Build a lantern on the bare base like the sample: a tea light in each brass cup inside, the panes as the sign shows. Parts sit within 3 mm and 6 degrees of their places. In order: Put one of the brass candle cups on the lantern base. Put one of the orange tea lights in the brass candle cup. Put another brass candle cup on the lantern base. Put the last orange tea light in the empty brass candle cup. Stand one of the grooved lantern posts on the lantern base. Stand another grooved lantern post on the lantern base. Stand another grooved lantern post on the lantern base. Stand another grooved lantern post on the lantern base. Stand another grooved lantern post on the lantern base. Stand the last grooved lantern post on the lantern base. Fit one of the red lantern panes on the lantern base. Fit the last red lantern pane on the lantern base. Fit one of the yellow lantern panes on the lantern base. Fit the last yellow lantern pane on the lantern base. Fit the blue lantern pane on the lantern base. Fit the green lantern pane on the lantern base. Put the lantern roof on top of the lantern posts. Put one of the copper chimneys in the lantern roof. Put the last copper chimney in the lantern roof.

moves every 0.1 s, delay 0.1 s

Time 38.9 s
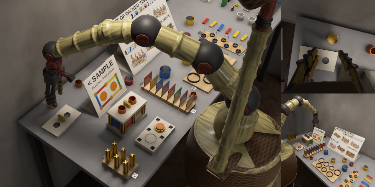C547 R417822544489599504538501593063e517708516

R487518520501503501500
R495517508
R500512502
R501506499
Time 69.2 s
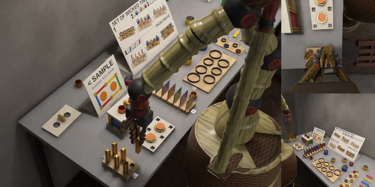C547 R513804476499600499580500440015e587662488

R538497546
R538499546
R539500546
R539502546
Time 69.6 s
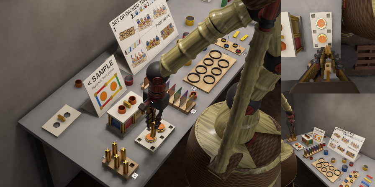C547 R528804495499600499580500440015e601660491

R538504545
R536508543
R528516533
R515525517
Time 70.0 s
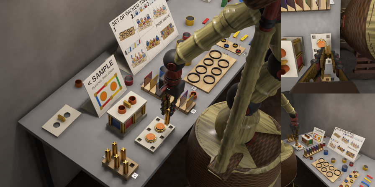C547 R544806513499600499580500440015e610660490

R505526505
R501519500
R502510499500500501500
R503504500
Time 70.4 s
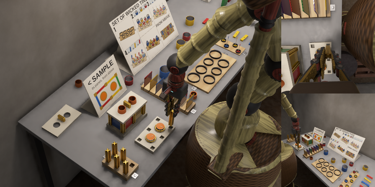C547 R547816517501600500580500440015e602661494

hold
hold
R500499500
hold
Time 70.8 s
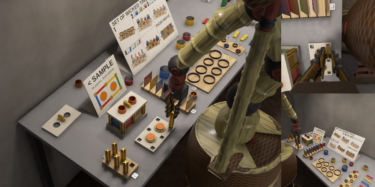C547 R547817517500600500580500440015e601662494

hold
R502499500
R503501501
R503502501
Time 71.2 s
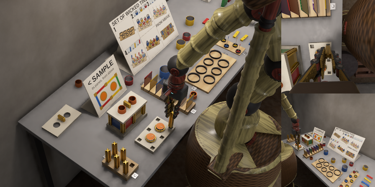C547 R547817517500600500580500440015e601662494

R502503501
R501503500
R501503500
R501503500
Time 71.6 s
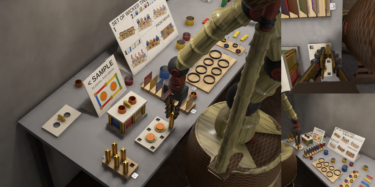C547 R547819518500600500580500440015e599662495

R502504500
R502504500
R501504500
R501503500
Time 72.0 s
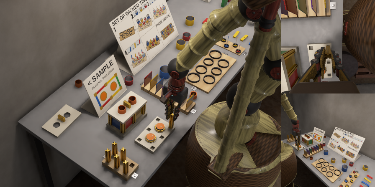C547 R547821518500600500580500440015e597663496

R501503500
R502503500
R502502500
R501501500
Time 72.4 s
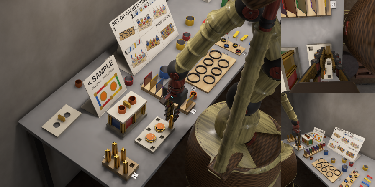C547 R547823518500600500580500440015e595664497

R501500500
hold
hold
R501499500
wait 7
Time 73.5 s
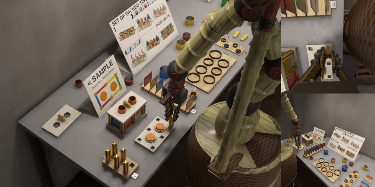C547 R547823518500600500580500440015e595664497

R501499500500500500513
hold
hold
hold
hold
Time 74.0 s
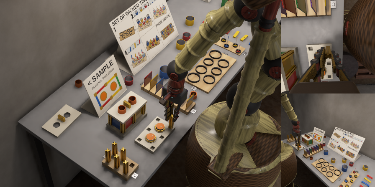C547 R547823518500600500580500440017e595664497

R502498500
hold
hold
R501498500
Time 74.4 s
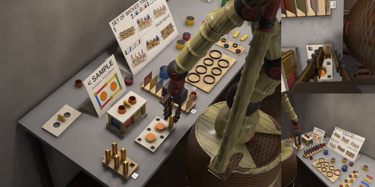C547 R547823518500600500580500440028e595664497

R501493500
R501485500
R499473497
R492466492
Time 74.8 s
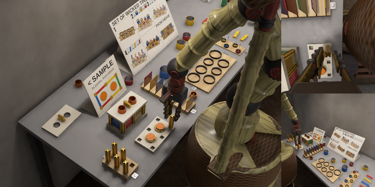C547 R547819517500600500580500440028e598663496

R478472480
R465483470
R458491464
R457494463
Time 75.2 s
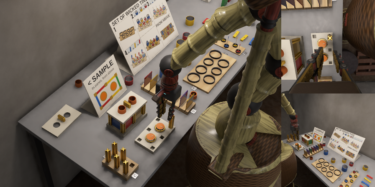C547 R537810508500600501580501440028e602660492

R459496462
R460497462
R459498462
R459499462499500501500
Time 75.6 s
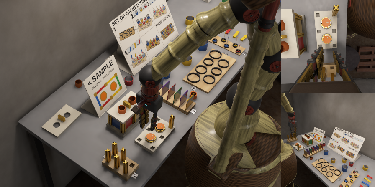C547 R519808493501600501580500440028e590662492

R458501462
R460503464
R466507469
R474512475
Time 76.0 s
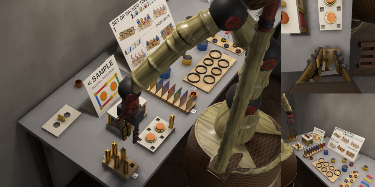C547 R501810478501600501580500440028e575665487

R486518486
R496522495
R501522501
R502519501
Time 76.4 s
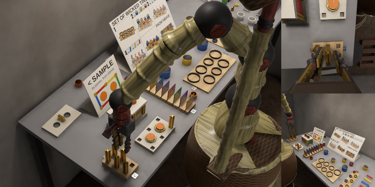C547 R496818473501600501580500440028e565670484

R502511500
R501505499
hold
hold
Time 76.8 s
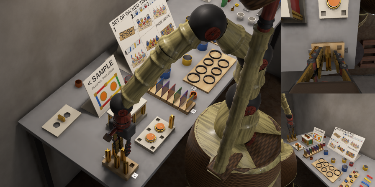C547 R496822473500600500580500440028e561672483

hold
R502499501500500500479
hold
hold
hold
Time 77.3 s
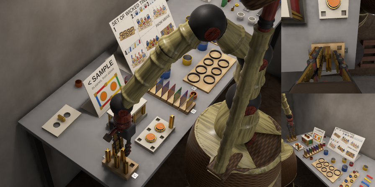C547 R496823473500600500580500440026e561672483

hold
hold
R501498500
hold
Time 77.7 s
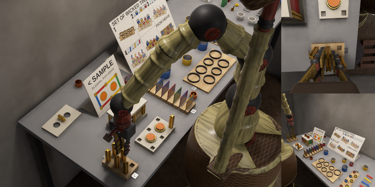C547 R496823473500600500580500440016e561672483

R501497500
R501493500
R502487500
R502476500
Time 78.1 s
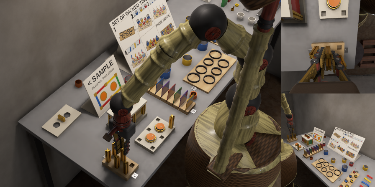C547 R496821473500600500580500440015e561672483

R503467502
R507461510
R516464522
R524475535
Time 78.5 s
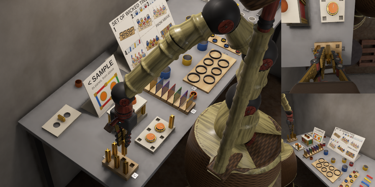C547 R498808475500600500580500440015e570667485

R531487544
R533495548
R533497549
R534498549
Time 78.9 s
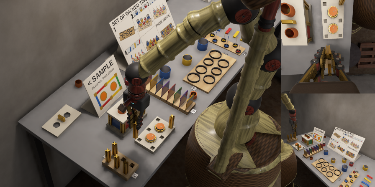C547 R510803493499600499580500440015e584662491

R534499549
R535501549
R534503549
R532506547502500500500
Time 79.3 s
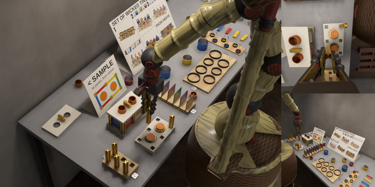C547 R524804514499600499580500440015e594660494

R528512541
R519521526
R508526511
R502522502
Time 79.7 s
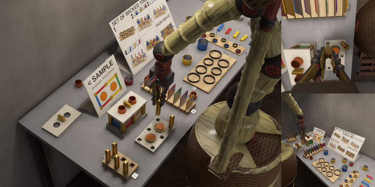C547 R533811528499600500580500440015e595661497

R501514500
R502506500
R503502500
hold
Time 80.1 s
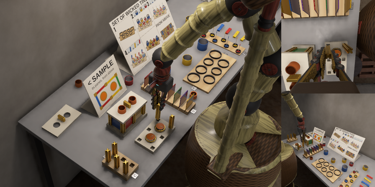C547 R533816528500600501580501440015e589663500

hold
hold
R501499500
R501500501499500499500
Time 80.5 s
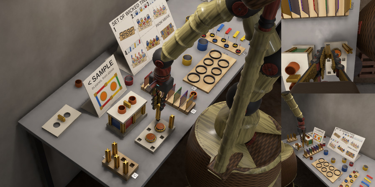C547 R533817528500600501580501440015e589664500

R501502501
R501503501
R502503500
R502503500
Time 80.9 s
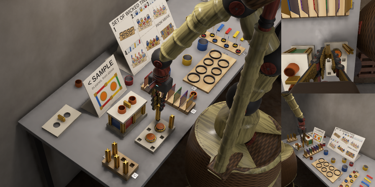C547 R533818528501600500580499440015e587664501

R502504500
R501504501
R501504501
R501504500
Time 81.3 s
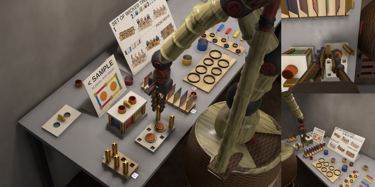C547 R533820528501600500580499440015e585665502

R501504500
R501504500
R501503500
R501502500
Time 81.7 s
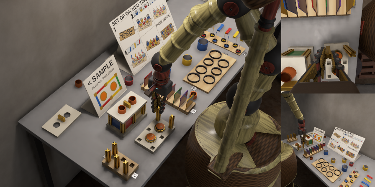C547 R533823528501600500580499440015e583666503

R501501500
hold
hold
R501500500500500500513
hold
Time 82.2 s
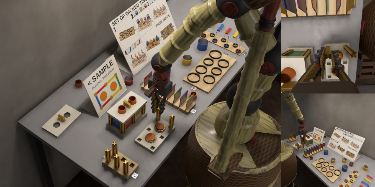C547 R533823528501600500580499440015e583666503

hold
hold
hold
hold
